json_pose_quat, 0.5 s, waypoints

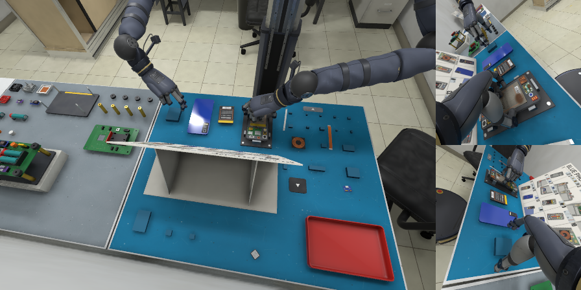R 353 -331 63, 0 1 -100, 29 96 1, 94, tips 15 -8 124, 24 101 126, 6 102 125, -10 40 66, -21 39 60. L 322 -8 28, -7 0 -100, -12 99 0, 37, tips 15 -11 111, 15 -82 112, 6 -44 74, -10 -40 66, -21 -39 60. Base. Camera 804 9 649, -46 -18 -87, -27 96 -5
{"right": {"position": [0.353, -0.331, 0.063], "rotation": [0.000, 0.149, 0.989, 0.003], "gripper": 0.094, "thumb": [0.015, -0.008, 0.124], "index": [0.024, 0.101, 0.126], "middle": [0.006, 0.102, 0.125], "ring": [-0.010, 0.040, 0.066], "little": [-0.021, 0.039, 0.060]}, "left": {"position": [0.322, -0.008, 0.028], "rotation": [0.033, 0.061, -0.998, 0.000], "gripper": 0.037, "thumb": [0.015, -0.011, 0.111], "index": [0.015, -0.082, 0.112], "middle": [0.006, -0.044, 0.074], "ring": [-0.010, -0.040, 0.066], "little": [-0.021, -0.039, 0.060]}, "base": [0.000, 0.000, 0.000]}

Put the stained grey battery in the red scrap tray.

{"right": {"gripper": 0.095, "thumb": [0.015, -0.009, 0.124], "ring": [-0.010, 0.041, 0.066]}, "left": {"position": [0.321, -0.007, 0.023], "gripper": 0.018, "thumb": [0.016, -0.025, 0.106], "index": [0.017, -0.069, 0.106], "middle": [0.006, -0.044, 0.072], "ring": [-0.010, -0.040, 0.064], "little": [-0.021, -0.039, 0.058]}, "base": [0.000, 0.000, -0.001]}
